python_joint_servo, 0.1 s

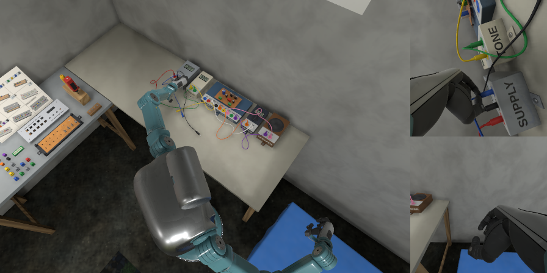R joints 38 48 0 96 72 -84 21, 519 -352 260, -1 51 -86, 100 2 0, 9, tips 17 30 107, 18 64 108, 6 43 74. L joints 46 84 -98 57 115 33 -62, 362 828 102, 24 88 -42, -97 21 -12, 0, tips 15 -42 106, 18 -57 109, 6 -45 63. Torso joints 376. Base. Camera 36 -300 1527, 17 41 -90, 89 -45 -3
right.servo_j([0.655, 0.829, -0.006, 1.670, 1.251, -1.474, 0.361])
right.gripper.move(0.009)
right.move_thumb(0.017, 0.030, 0.107)
right.move_index(0.018, 0.064, 0.108)
right.move_middle(0.006, 0.043, 0.074)
left.servo_j([0.795, 1.467, -1.709, 1.003, 2.010, 0.581, -1.081])
left.gripper.move(0.000)
left.move_thumb(0.015, -0.042, 0.106)
left.move_index(0.018, -0.057, 0.109)
left.move_middle(0.006, -0.045, 0.063)
torso.move(0.376)
base.move(0.000, 0.000, 0.000)

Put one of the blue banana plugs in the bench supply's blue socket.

right.servo_j([0.660, 0.829, -0.009, 1.671, 1.250, -1.477, 0.364])
left.servo_j([0.801, 1.482, -1.702, 1.031, 2.012, 0.552, -1.104])
left.move_thumb(0.022, -0.067, 0.085)
left.move_index(0.025, -0.030, 0.086)
left.move_middle(0.006, -0.044, 0.063)
